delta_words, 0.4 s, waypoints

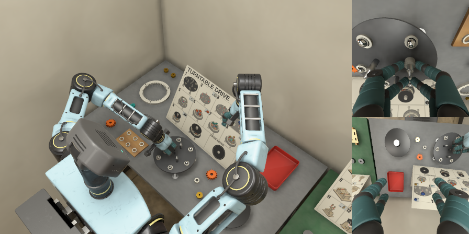R 190 944 680, 1 100 1, -75 0 66, 95, tips 19 -55 131, 19 56 132, -19 56 132, -19 -56 132. L -82 1232 792, 24 94 24, -71 0 70, 18, tips 18 16 131, 19 -18 131, -19 -9 129, -19 8 129. Base. Camera 1310, -3 79 61, 100 4 0

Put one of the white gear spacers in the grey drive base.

R left 36 down 66 near 3 tipaway 4 ccw 19 tipright 2 close 31t500517500i500484500m500484500r500516500 L left 2 up 27 away 1 tipnear 1 ccw 1 open 14t500508500i500495500m500488502r500514502 B500500500
